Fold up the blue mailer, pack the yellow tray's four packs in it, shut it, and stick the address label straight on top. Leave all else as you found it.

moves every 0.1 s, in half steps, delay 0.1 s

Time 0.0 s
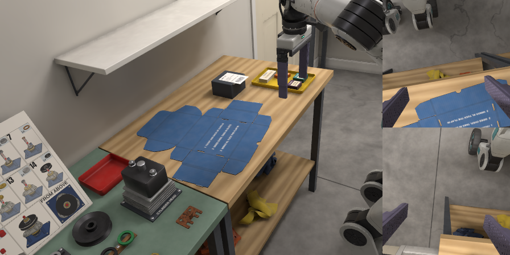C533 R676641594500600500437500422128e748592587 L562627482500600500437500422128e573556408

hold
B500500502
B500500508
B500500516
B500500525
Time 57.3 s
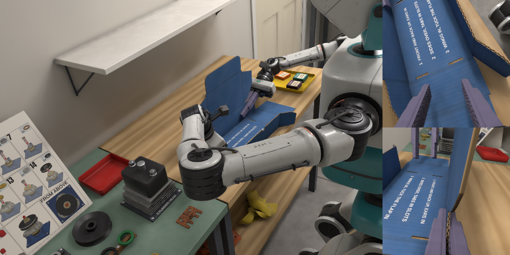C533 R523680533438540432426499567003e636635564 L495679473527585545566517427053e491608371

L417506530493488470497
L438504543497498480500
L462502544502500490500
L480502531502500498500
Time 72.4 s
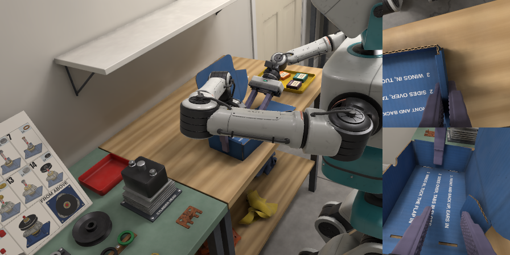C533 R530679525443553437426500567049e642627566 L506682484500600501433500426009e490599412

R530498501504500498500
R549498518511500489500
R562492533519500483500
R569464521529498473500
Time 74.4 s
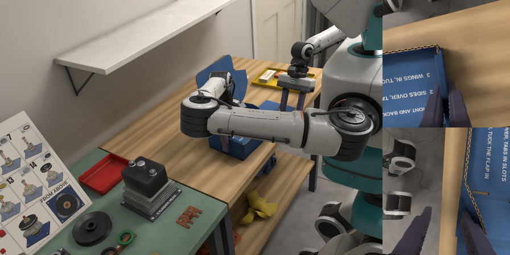C533 R564685521477594474426500567049e646612568 L506682484500600500433500426009e490599413

R439498473
R452498458
R467498448498500502500
R487498449496500504500
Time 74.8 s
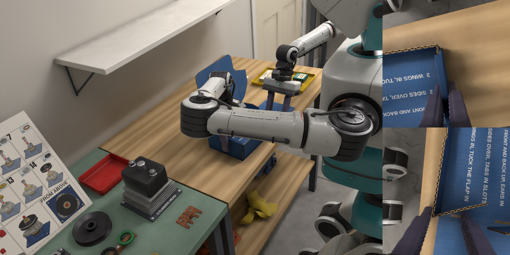C533 R552685514477594475426500567050e631613568 L506682484500600500433500426009e490599413

R504498454
R512498463498500502500
R515500471496500502500
R509500484
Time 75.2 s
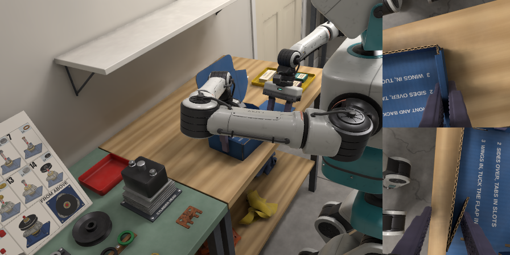C533 R552684504475593473426499567050e629614568 L506682484500600500432500426009e490599413

R504500496
R498500510
R495498524498500502500
R504494542496500504500
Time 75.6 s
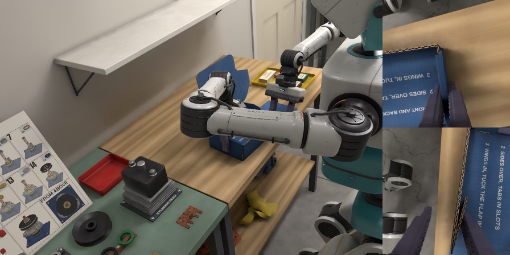C533 R553684505474592472426500567050e631614568 L506682484500600500432500427009e490599413

R517492555494500504496
R527490565494500504500
R534490570496500504473e578488494
R528492583504500498500e556482495
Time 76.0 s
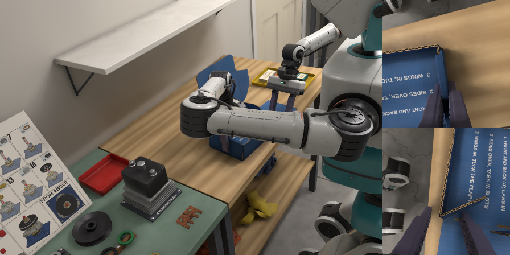C533 R557682517471590468426500567050e648613567 L506682484500600500432500427009e490599413

R523494595510500492464
R539494596508500492500
R563494591506500494495
R572494581
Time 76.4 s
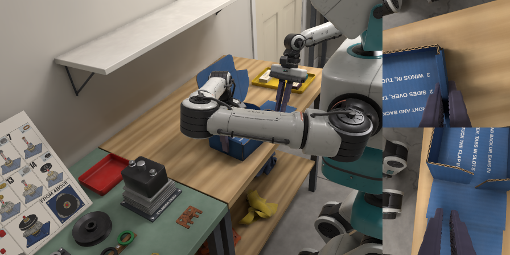C533 R566680538474593472426500567005e660611565 L506682484500600500432500427009e490599413

R565496569504500496495
R551498556 L496504496506498494500
R536498540 L496504494513498487500
R519498521 L494502494517498485500
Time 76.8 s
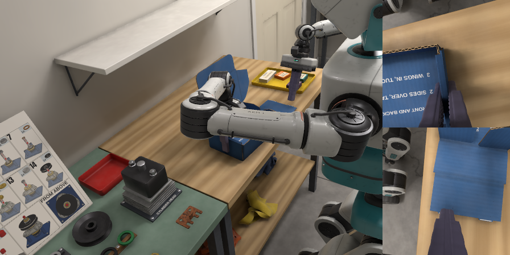C533 R579679551476594474426500567000e671610561 L506682484503600503432504427009e489600408

R504500506 L496502494517498485500
L496502496
L498502498504500498500
hold
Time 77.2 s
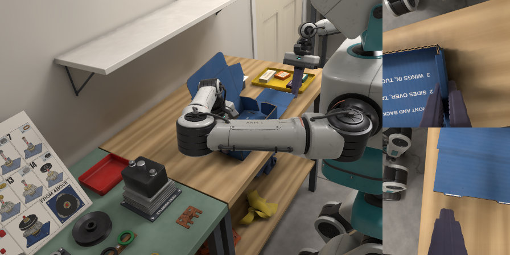C533 R581679553476594474426500567000e671610561 L505682484511599513434517427009e488603402

hold
hold
hold
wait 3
R487498483502496500500
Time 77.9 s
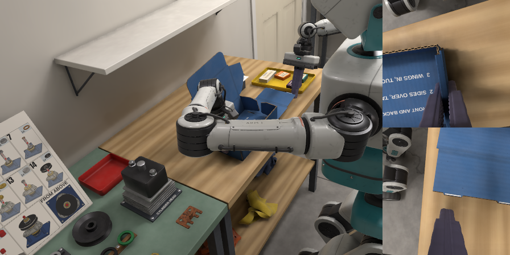C533 R581679553476594474426500567000e671610561 L505682484511599513433517427009e488603401

R472496467504490502500
R468480466508468508500 L500502500496500502500
R470462469513446513511e469490514 L500502500492500506500
R471452475521428513500e455486514 L502504502488500509500
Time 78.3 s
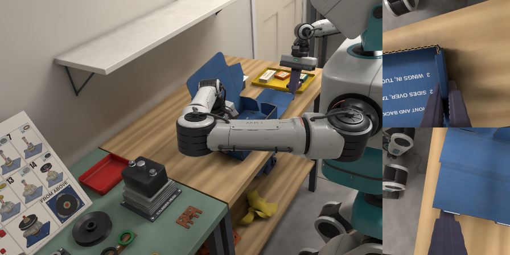C533 R575676547478594475415494553000e665609563 L505682483509599510433514427009e488602404

R465450480528414509527e435482519 L504504506488500509500
R461454482530410505500e419482520 L504504506490500508500
R457456484530410501540e409480517 L504504504490500508500
R451462484528410497535e398474511
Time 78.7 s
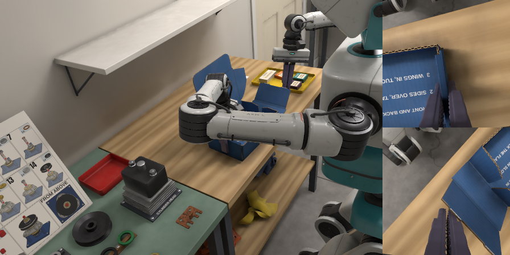C533 R568665543486598483402484489025e648605567 L505682484501600501433502426009e490599412

R445468483526414493534e388468502 L502504500500502500500
R443478473524424491500e390474493
R440488463520440493506
R441504451510466496500
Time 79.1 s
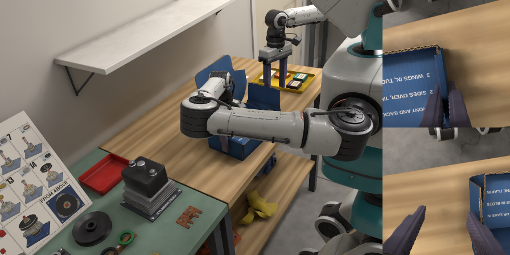C533 R556659538498600497426497432075e624600567 L506682484500600500433500426009e490599412

R445520445
R453534448
R460544456500502502506
R475552471
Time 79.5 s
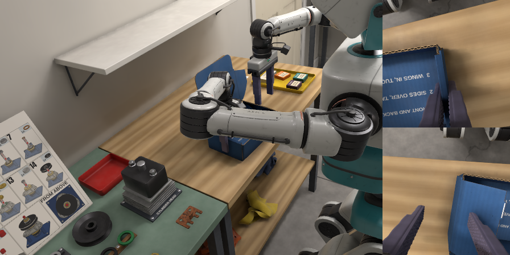C533 R545664527500600500433501426079e609602562 L506682484500600500433500426009e490599412

R492556490498500502490
R502558504
R508562508500500500461
R506552506
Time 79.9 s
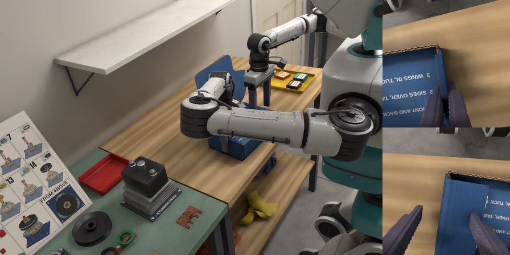C533 R543675525499600499433499425070e609608563 L506682484500600500433500426009e490599412

R500532502502502498463
R500518502
R502510504500500500477
R502506504
